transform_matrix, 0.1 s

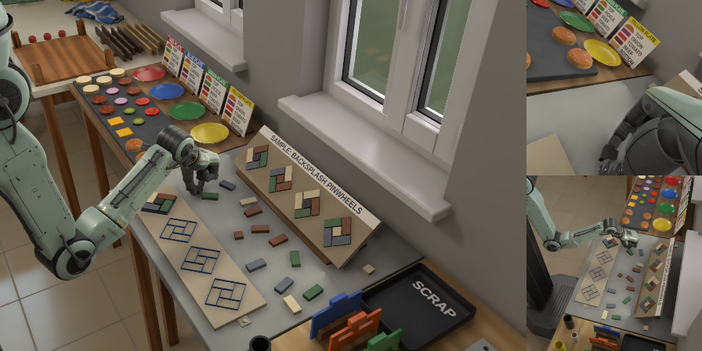R 529 201 21, -3 6 -100, 86 51 1, 8, tips 20 38 148, 21 77 150, 8 52 82, -13 49 73. Base. Camera 51 -879 930, 44 67 -60, 84 -53 1
matrix: -0.507 0.861 -0.030 0.529 0.859 0.508 0.061 0.201 0.067 0.005 -0.998 0.021; gripper: 0.008; thumb: 0.020 0.038 0.148; index: 0.021 0.077 0.150; middle: 0.008 0.052 0.082; ring: -0.013 0.049 0.073
base: 0.000 0.000 0.000

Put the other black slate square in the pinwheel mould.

matrix: -0.507 0.861 -0.028 0.526 0.859 0.508 0.061 0.195 0.067 0.007 -0.998 0.039; gripper: 0.005; thumb: 0.020 0.040 0.148; index: 0.021 0.075 0.149; ring: -0.013 0.049 0.074
